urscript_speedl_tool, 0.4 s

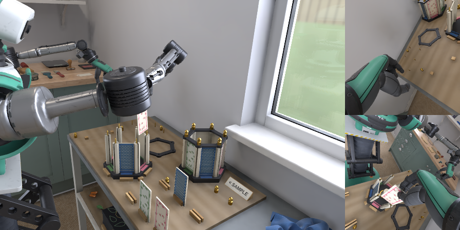R -96 339 913, -4 100 0, -95 -4 31, 0, tips 16 42 123, 21 56 124, 5 54 124, -10 40 66, -22 39 59. L -318 400 1304, -1 100 0, -100 -1 0, 20, tips 15 -22 124, 15 -72 125, 6 -43 74, -9 -40 66, -22 -39 59. Base. Camera 637, 2 38 92, 100 -4 0

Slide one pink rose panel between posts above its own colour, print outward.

speedl(in_tool([0.001, 0.007, 0.041, -0.01, 0.05, -0.09]), a=5) # right
rq_move(255) # right
set_thumb([0.000, 0.000, 0.000]) # right
set_index([0.000, 0.000, 0.000]) # right
set_middle([0.000, 0.000, 0.000]) # right
set_ring([0.000, 0.000, 0.000]) # right
set_little([0.000, 0.000, 0.000]) # right
speedl(in_tool([0.000, 0.000, 0.000, 0.00, 0.00, 0.00]), a=5) # left
rq_move(203) # left
set_thumb([0.000, 0.000, 0.000]) # left
set_index([0.000, 0.000, 0.000]) # left
set_middle([0.000, 0.000, 0.000]) # left
set_ring([0.000, 0.000, 0.000]) # left
set_little([0.000, 0.000, 0.000]) # left
set_base([0.000, 0.000, 0.000])
